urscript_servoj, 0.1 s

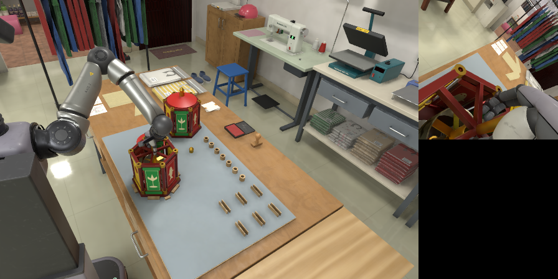R joints 131 24 -86 128 -98 86 18, 173 -425 195, 0 0 -100, 97 24 0, 32, tips 12 13 104, 19 58 105, 6 56 106, -8 36 47. Torso joints 833. Base. Camera -678 -357 931, 73 -27 -63, -31 -95 5
servoj([2.2940, 0.4136, -1.5021, 2.2371, -1.7055, 1.5043, 0.3101])
rq_move(155)
set_thumb([0.012, 0.013, 0.104])
set_index([0.019, 0.058, 0.105])
set_middle([0.006, 0.056, 0.106])
set_ring([-0.008, 0.036, 0.047])
set_torso([0.833])
set_base([0.000, 0.000, 0.0000])

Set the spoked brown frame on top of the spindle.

servoj([2.2919, 0.4208, -1.4955, 2.2376, -1.7002, 1.4994, 0.3025])
rq_move(203)
set_thumb([0.013, 0.025, 0.102])
set_index([0.019, 0.053, 0.104])
set_middle([0.005, 0.050, 0.103])
set_ring([-0.008, 0.035, 0.048])
